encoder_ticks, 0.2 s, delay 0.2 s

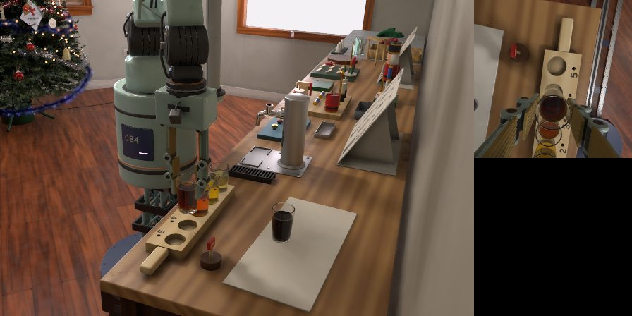R joints -38 34 124 1 22 37, 516 383 940, -1 0 -100, 1 -100 0, 51. Torso joints 160. Camera 1455 858 1489, -85 -32 -41, -36 93 4
1615,2440,3456,2059,2299,2464,51,160

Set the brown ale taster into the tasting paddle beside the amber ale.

1613,2463,3465,2055,2262,2464,45,160
